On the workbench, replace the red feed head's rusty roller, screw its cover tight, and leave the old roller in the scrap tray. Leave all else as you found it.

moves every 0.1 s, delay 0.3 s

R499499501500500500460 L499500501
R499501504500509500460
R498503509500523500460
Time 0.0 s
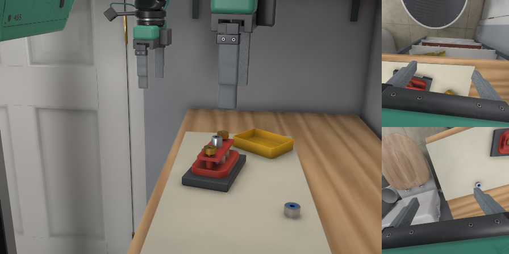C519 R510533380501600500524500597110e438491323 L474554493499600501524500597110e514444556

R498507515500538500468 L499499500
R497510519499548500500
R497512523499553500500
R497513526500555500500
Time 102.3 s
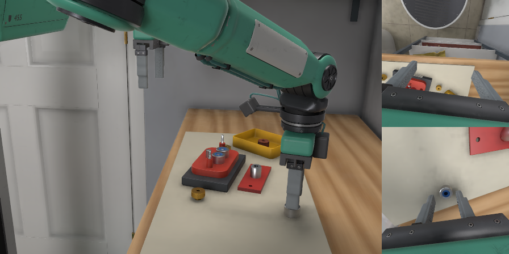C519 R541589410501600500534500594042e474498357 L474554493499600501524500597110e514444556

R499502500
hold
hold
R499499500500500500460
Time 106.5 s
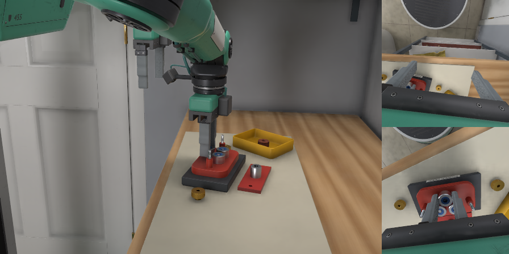C519 R507584455501600501534499594026e481499371 L474554493499600501524500597110e514444556

hold
R499501499500500500516
hold
hold
R499499500
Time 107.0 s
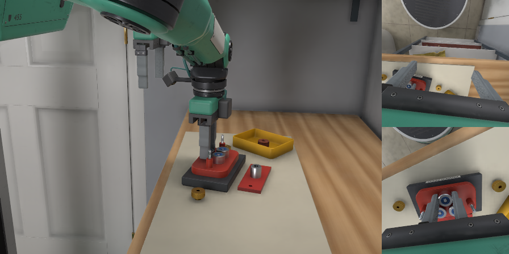C519 R507584455501600501534499594029e481499371 L474554493499600501524500597110e514444556

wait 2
R499496500
R499493499
R499490499
R499488499
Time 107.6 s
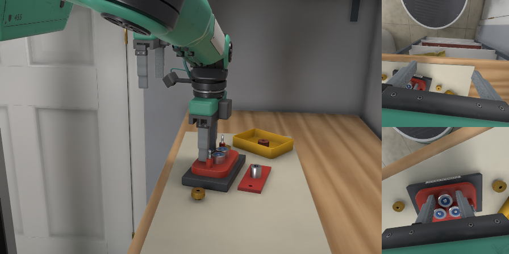C519 R506585455500600501534499594042e481499371 L474554493499600501524500597110e514444556

R501483499
R505479498
R517481494
R528488490
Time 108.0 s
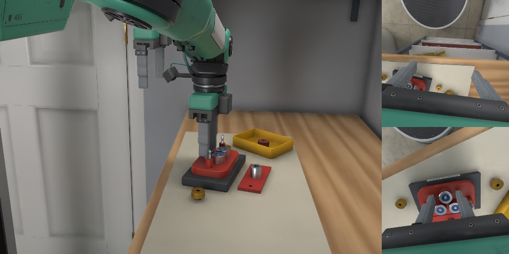C519 R507581455501600500534499594042e481496370 L474554493499600501524500597110e514444556

R535499487
R537509487
R533514488
R526514490
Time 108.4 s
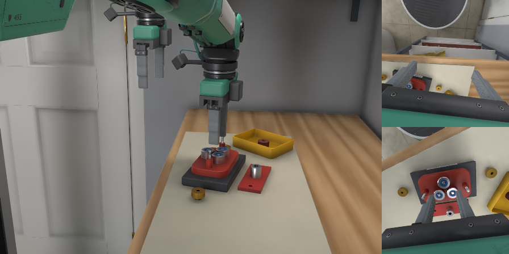C519 R515574452500600501534499594042e482493370 L474554493499600501524500597110e514444556

R518512493500501499500
R512509495
R506504497
hold
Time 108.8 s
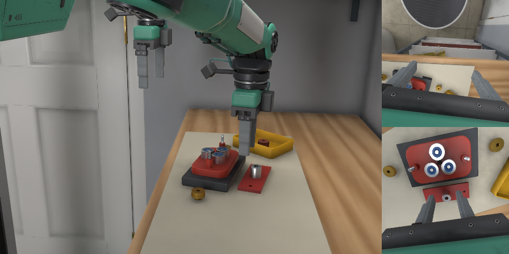C519 R528580447500600501534499594042e482496372 L474554493499600501524500597110e514444556

hold
hold
R499507499
R499515499
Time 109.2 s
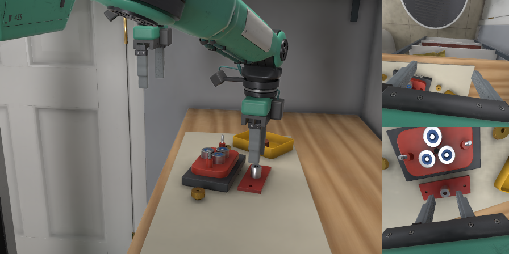C519 R531582446501600500535499594042e482496373 L474554493499600501524500597110e514444556

R499518500
R499515500
R499511500
R499507499
